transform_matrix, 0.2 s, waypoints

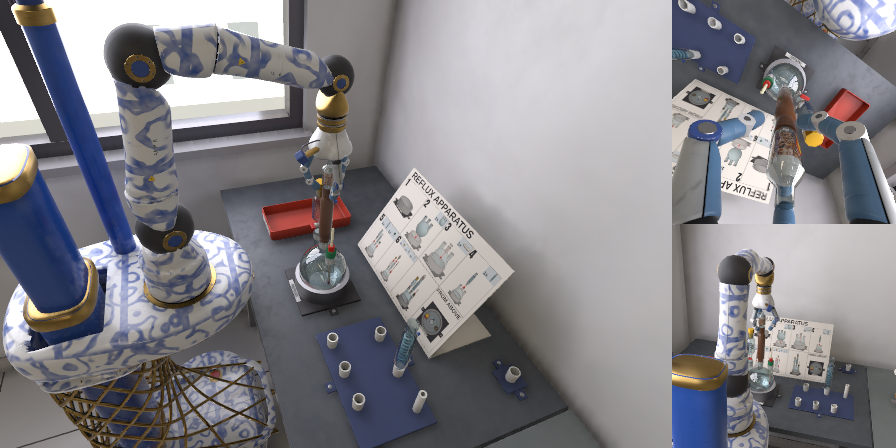R 413 1 347, 1 0 -100, -1 100 0, 40, tips 0 -33 146, 22 13 145, -22 13 145. Camera 138 -691 881, 30 69 -65, 94 -35 7
matrix: -1.000 -0.012 0.005 0.413 -0.012 1.000 0.000 0.001 -0.005 0.000 -1.000 0.347; gripper: 0.040; thumb: 0.000 -0.033 0.146; index: 0.022 0.013 0.145; middle: -0.022 0.013 0.145

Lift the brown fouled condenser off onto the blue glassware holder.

matrix: -1.000 -0.011 0.008 0.413 -0.011 1.000 -0.001 0.001 -0.008 -0.001 -1.000 0.347; gripper: 0.030; thumb: 0.000 -0.024 0.144; index: 0.016 0.010 0.143; middle: -0.016 0.010 0.143
